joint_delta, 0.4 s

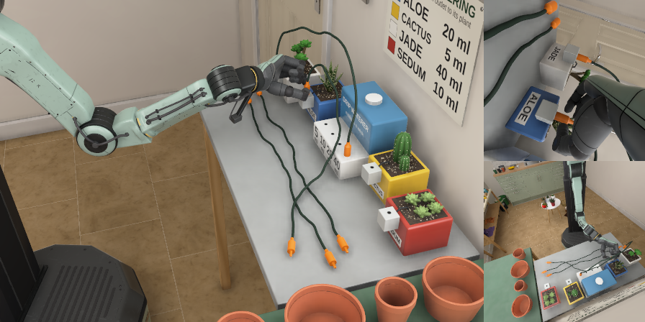R joints -6 25 92 45 -54 -116, 810 192 104, 94 6 -34, -4 100 4, 13, tips 22 33 129, 23 79 131, 8 52 89, -13 48 79. Torso joints 532. Camera 792 -1160 907, -10 79 -61, 99 9 -5

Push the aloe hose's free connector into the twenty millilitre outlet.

R509462598466456562501t500500500i500500501m500500501r500501500
